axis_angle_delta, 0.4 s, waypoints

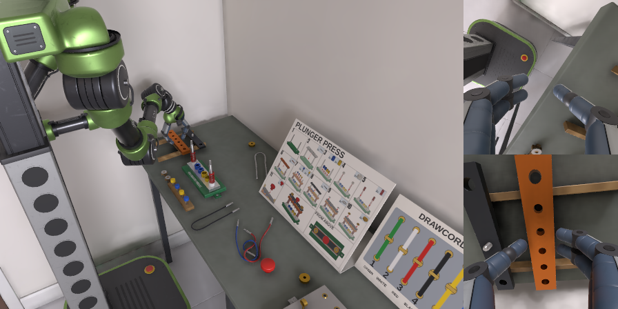R 415 259 824, 0 0 -100, -100 0 0, 38, tips 0 -27 144, 12 28 145, -12 28 146. L 218 250 810, 0 0 -100, 91 41 0, 33, tips 0 26 146, 12 -25 146, -12 -25 146. Base. Camera -43 -1072 1679, 39 72 -57, 87 -50 -4

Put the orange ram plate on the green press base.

right position: 0.0 0.0 -1.1; rotation: 0.89 -0.46 0.02 0.3; gripper: 4.7; thumb: 0.0 -0.6 0.1; index: 0.0 0.3 0.1; middle: 0.0 0.3 0.1
left position: 0.0 0.0 0.0; gripper: 3.3; index: 0.0 0.0 0.0; middle: 0.0 0.0 0.0
base: 0.0 0.0 0.0
